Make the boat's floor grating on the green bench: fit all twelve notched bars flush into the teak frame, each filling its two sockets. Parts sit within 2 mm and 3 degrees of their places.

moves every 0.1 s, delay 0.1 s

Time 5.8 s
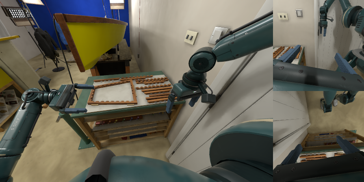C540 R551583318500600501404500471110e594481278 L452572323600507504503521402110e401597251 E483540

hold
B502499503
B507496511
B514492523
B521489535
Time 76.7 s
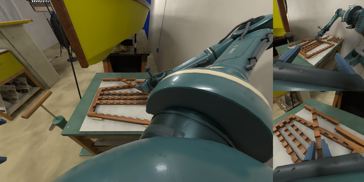C544 R504606370440563549557491581019e590520328 L407571276578507562560521423110e408596187 E447543

R476499466501481500500
R477499465501481500500
R477500464501481499500
R477500463500481499500
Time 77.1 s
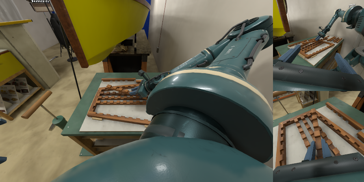C544 R494606356429563531532490594019e588521330 L407571276578507562560521423110e408596187 E447543

R478500464500481500500
R482503469500484501500
R486507477501488500500
R492511487500493500500
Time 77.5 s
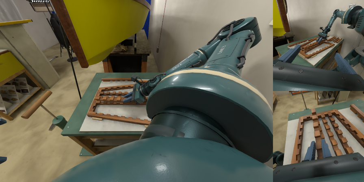C544 R485606341424563511506490599019e584523335 L407571276578507562560521423110e408596187 E447543

R497513495
R499509499
R500505500
hold
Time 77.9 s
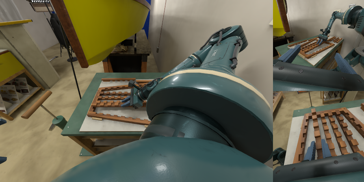C544 R482611337423563506500490599019e582528338 L407571276578507562560521423110e408596187 E447543

hold
hold
R500501501501500500500
R499502501
R499504500
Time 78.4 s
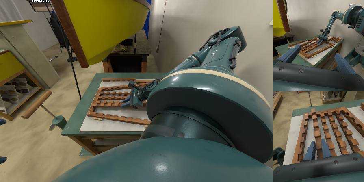C544 R482612337423563507500489599019e582528339 L407571276578507562560521423110e408596187 E447543

R500505500
R500506500
R500506500
R500506500
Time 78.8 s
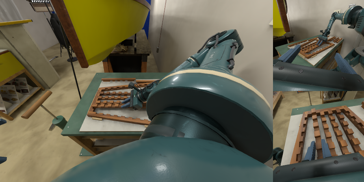C544 R482614337423563507500489599019e581530339 L407571276578507562560521423110e408596187 E447543

R500505500
R500504500
R500502499
R500501499
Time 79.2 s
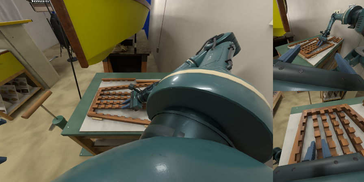C544 R482616337423563507500489599019e581533340 L407571276578507562560521423110e408596187 E447543

R500501498
R500501499499500500500
R500501499498500500500
R500503500496500500500
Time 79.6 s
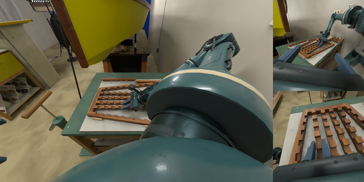C544 R482617337423564506499490599019e581533340 L407571276578507562560521423110e408596187 E447543

R500504501494500500500
R499504501494500500500
R500504501495500500500
R500503500
